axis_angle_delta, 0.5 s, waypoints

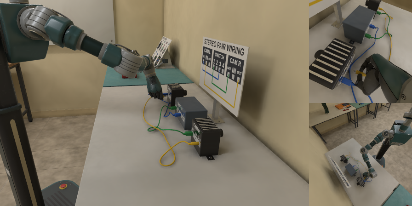R 567 -342 35, 44 -2 -90, -63 -72 -30, 1, tips 18 35 106, 19 55 108, 7 45 62, -10 43 56, -22 42 51. Base. Camera -338 -1027 463, 72 59 -37, 63 -77 0

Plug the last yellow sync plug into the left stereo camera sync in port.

position: 0.7 -0.5 0.0; rotation: -0.30 -0.04 0.95 0.4; thumb: 0.2 1.1 -0.6; index: 0.3 -1.1 -0.7; middle: 0.0 -0.1 0.0; ring: 0.0 0.1 -0.1; little: 0.1 -0.1 0.0
base: 0.0 0.0 0.0
